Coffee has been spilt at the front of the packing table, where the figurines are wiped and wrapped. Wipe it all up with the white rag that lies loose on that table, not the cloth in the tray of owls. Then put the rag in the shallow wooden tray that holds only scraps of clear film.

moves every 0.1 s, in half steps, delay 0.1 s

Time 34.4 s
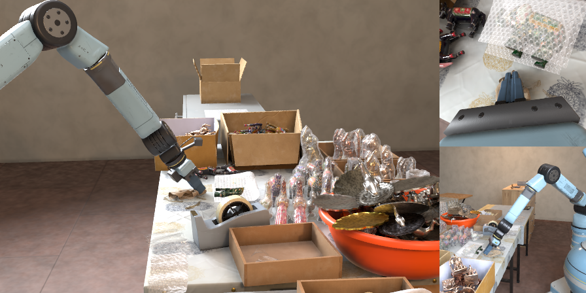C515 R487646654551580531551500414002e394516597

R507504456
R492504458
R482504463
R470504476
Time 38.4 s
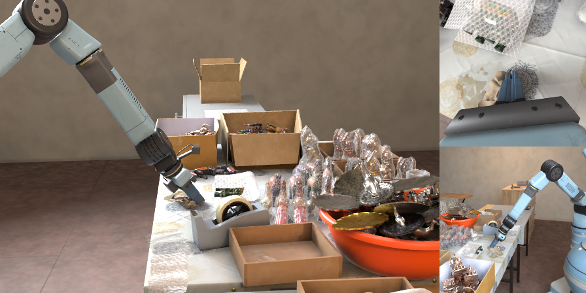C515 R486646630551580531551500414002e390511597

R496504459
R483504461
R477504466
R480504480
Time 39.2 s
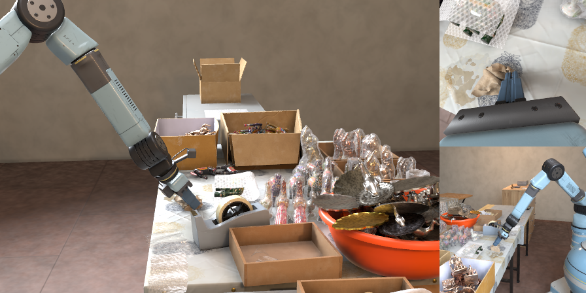C515 R483646621551580531551500414002e388509597

hold
R497488500
R497468503
R496438510
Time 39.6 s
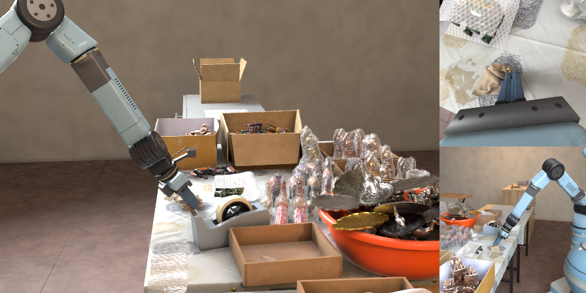C515 R483645621551580530551500414002e388508596

R495418514
R496404520
R495400527
R490410542
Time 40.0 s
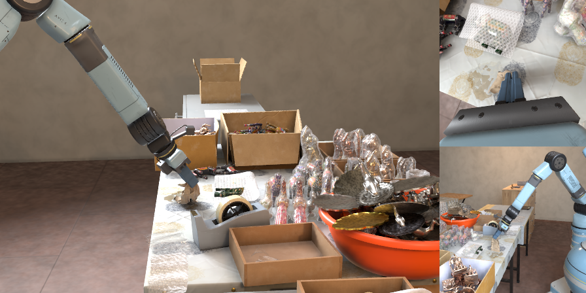C515 R482628624551580530551500414002e386496583

R485430559
R483458580
R481480595
R476498604e499524544
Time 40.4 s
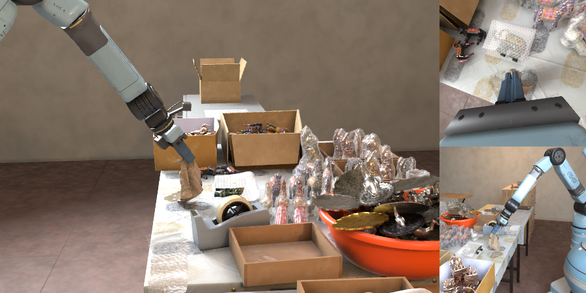C515 R479615638551580530551500414002e389489569

R475506601
R480520583
R487536560
R492552536
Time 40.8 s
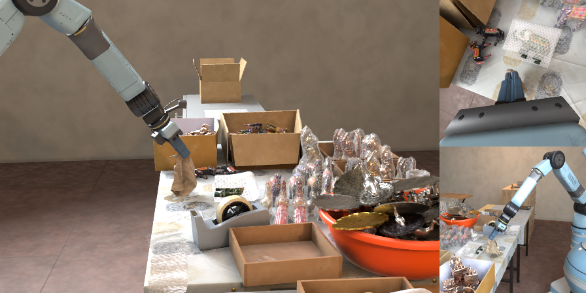C515 R475618657551581530551500414002e389495578

R497562516
R500568503
R500568497
R501568496
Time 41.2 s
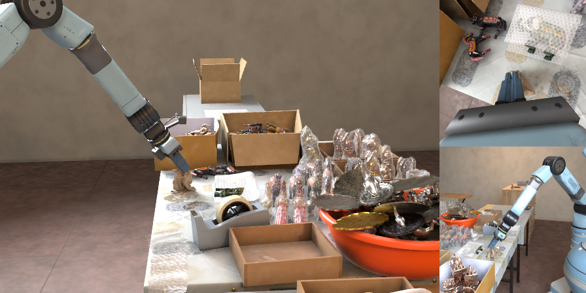C515 R474632661551581530551500414002e388503591

R501564496
R500554497
R498536499
R500518500
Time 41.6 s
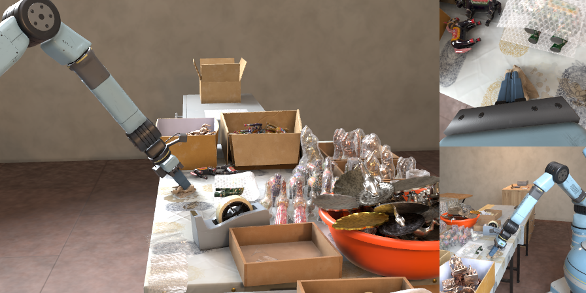C515 R474645660551581530551500414002e381513605

R500506500
hold
hold
R497506497
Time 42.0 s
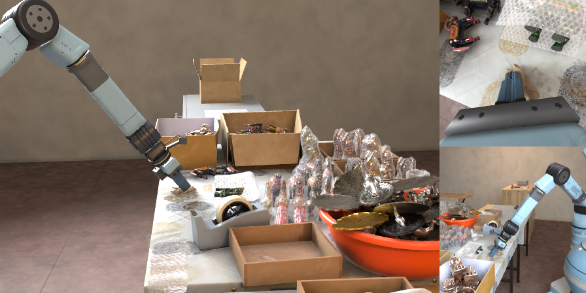C515 R474646660551580531551500414002e380515608

R483506493
R471506485
R471506472
R485506460e478498510
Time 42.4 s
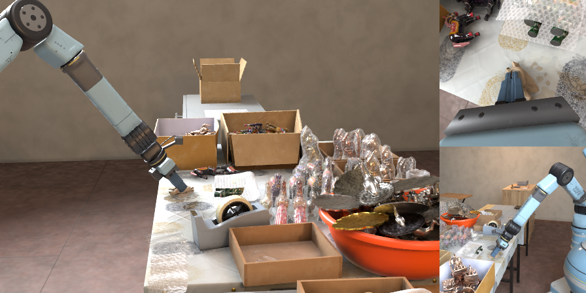C515 R471646658551580531551500414002e375515611

R506506457e503498497
R522506463e525500487
R536506481
R541504499
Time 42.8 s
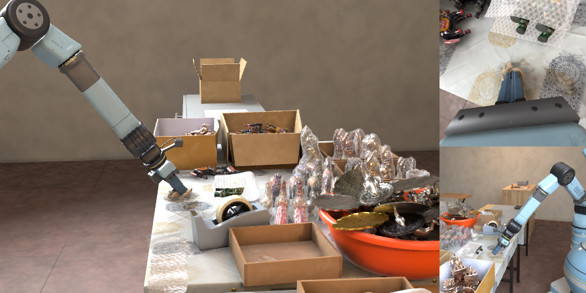C515 R473646651551580531552500414002e373515611

R533504521
R518506534
R496504541
R477504538
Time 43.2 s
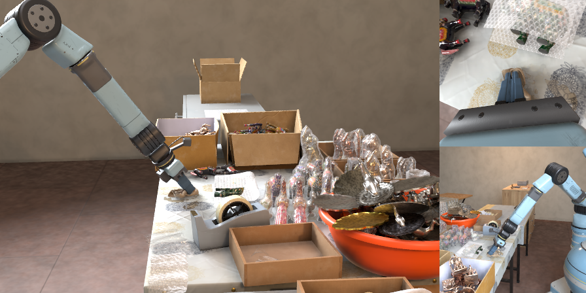C515 R478646655551580530551500414002e382515606

R462504528
R455504511
R453504493
R458504479
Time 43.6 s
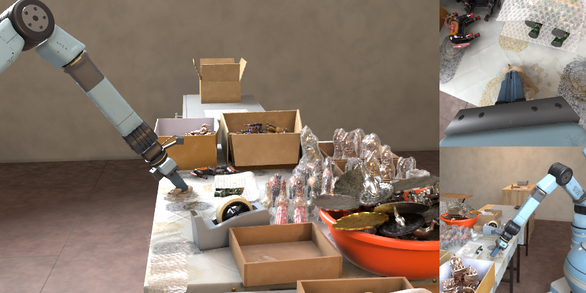C515 R471646659551580530551500414002e376515610

R469504465
R482504457
R496506454
R510504455
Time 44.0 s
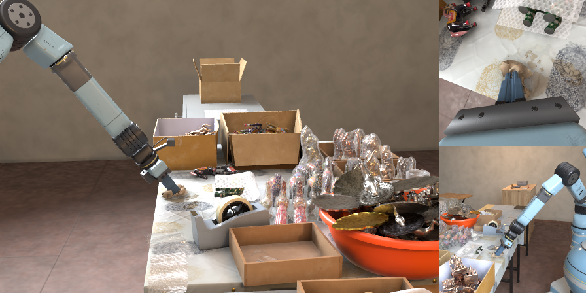C515 R466646652551580531551500414002e366515615

R526504461
R537504474
R542504492
R542504510
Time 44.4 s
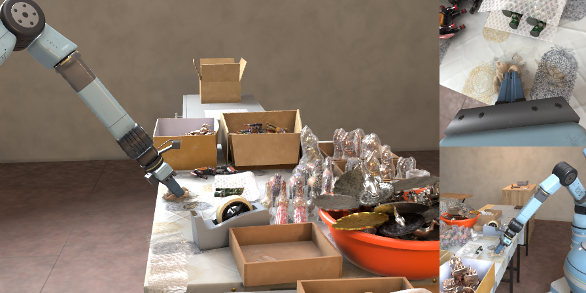C515 R471646646551580531551500414002e370514613

R529504528
R513504540
R490504542
R474504536
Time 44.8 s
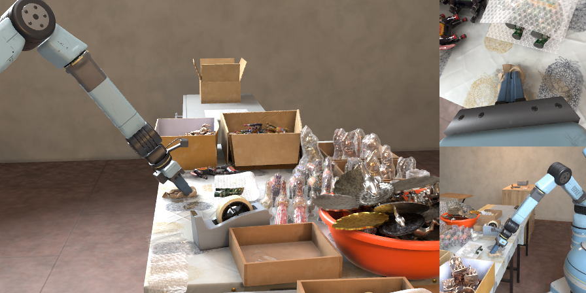C515 R476646651551580530551500414002e377515609

R459504525
R452504509
R454506492
R460504476
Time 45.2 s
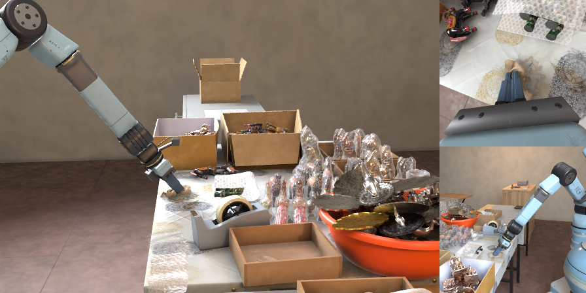C515 R468646655551580530551500414002e371515613

R469504465
R482504457
R498504453
R513504455
